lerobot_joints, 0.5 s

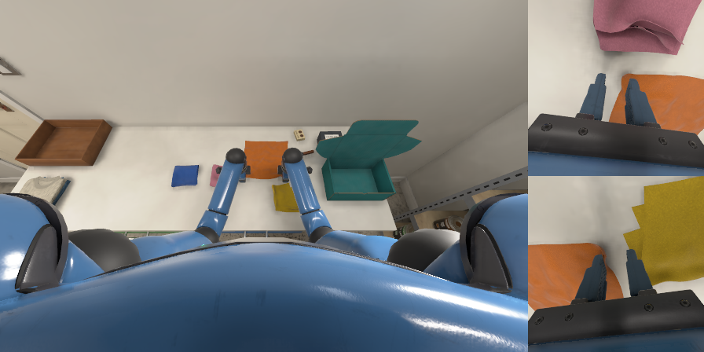R joints -15 7 94 -1 -94 -75, 493 -108 47, 12 1 -99, -99 1 -12, 30. L joints -16 7 94 -2 -94 -75, 493 108 47, 12 0 -99, 99 0 12, 30. Torso joints 756. Base. Head 0 63. Camera 92 0 842, 46 0 -89, 0 -100 0
{"right_j1.pos": -15.3, "right_j2.pos": 7.3, "right_j3.pos": 93.6, "right_j4.pos": -1.4, "right_j5.pos": -94.5, "right_j6.pos": -74.5, "right_grip.pos": 32, "left_j1.pos": -15.7, "left_j2.pos": 7.2, "left_j3.pos": 93.7, "left_j4.pos": -1.9, "left_j5.pos": -94.3, "left_j6.pos": -74.6, "left_grip.pos": 31, "t1.pos": 755.9, "forward.pos": 0.0, "left.pos": 0.0, "turn_left.pos": 0.0, "pan.pos": 0.0, "tilt.pos": 62.9}

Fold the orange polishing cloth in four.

{"right_j1.pos": -15.4, "right_j2.pos": 8.7, "right_j3.pos": 96.4, "right_j4.pos": -1.4, "right_j5.pos": -100.5, "right_j6.pos": -74.6, "right_grip.pos": 32, "left_j1.pos": -15.5, "left_j2.pos": 8.7, "left_j3.pos": 96.4, "left_j4.pos": -1.4, "left_j5.pos": -100.4, "left_j6.pos": -74.9, "left_grip.pos": 35, "t1.pos": 755.9, "forward.pos": 0.0, "left.pos": 0.1, "turn_left.pos": 0.0, "pan.pos": 0.0, "tilt.pos": 62.9}
